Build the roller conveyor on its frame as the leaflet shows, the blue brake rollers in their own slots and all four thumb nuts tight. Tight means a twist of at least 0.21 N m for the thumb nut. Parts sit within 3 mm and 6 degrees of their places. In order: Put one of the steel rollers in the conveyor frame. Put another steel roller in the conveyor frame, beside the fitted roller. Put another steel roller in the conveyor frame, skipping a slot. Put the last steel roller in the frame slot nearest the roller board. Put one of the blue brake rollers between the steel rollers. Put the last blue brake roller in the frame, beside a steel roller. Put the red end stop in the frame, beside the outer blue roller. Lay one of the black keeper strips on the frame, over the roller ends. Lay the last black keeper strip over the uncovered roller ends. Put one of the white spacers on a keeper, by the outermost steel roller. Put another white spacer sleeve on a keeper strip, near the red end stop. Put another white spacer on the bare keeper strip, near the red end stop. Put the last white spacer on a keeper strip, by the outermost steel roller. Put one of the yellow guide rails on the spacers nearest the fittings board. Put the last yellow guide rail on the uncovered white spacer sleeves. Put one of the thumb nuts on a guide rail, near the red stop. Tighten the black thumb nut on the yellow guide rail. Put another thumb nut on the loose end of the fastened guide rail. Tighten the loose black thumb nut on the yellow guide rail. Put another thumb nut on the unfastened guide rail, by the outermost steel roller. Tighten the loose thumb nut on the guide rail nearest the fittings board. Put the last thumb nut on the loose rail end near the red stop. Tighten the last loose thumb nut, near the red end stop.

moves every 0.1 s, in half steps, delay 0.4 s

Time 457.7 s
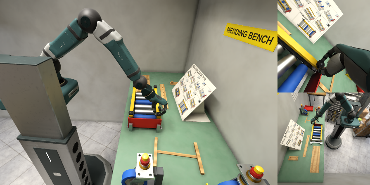C531 R535635409503600497600497494011t512529624i518565625m507543570e449515415

R499500496519526493500
R499500496519526493500t514529488m500501497
R499500496520526492500
R499500496520526492500
R499500496521526491500t515528489
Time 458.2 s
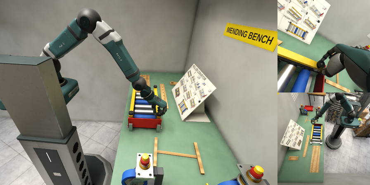C531 R534635409506599512596498472010t509529623i519565625m507544566e449515414

R496500496520526489500
R496502496520526486500
R497502494520524486500t516528489
R497500494513516490500
R499500496t517529489
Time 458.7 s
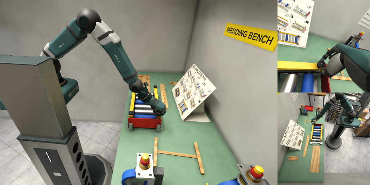C531 R534635409518594528586499449010t510530623i519565625m507545563e448514413

hold
hold
Rt508515496i499484495
Rt499500500i500499500
Rt499498500i501502500
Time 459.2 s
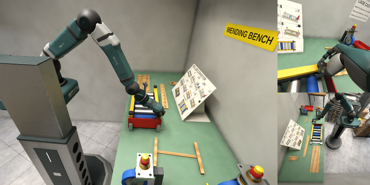C531 R534635409529589535578499438010t512530623i519565625m507545563e449515412

Rt500496500i501504500
Rt502488500i500511500m500499503
Rt504487500i498511500m500500506
Rt503492500i497506500m500499507
Rt502498501i497501500m500500506
Rm500500505
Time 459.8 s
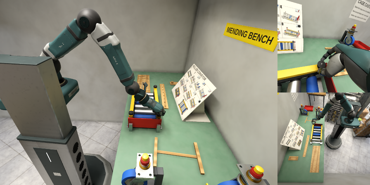C531 R534635409529589535578499438015t511527624i519568625m507545563e449515412

Ri499500500
Rm500500502
Rt501500500
hold
R499494499
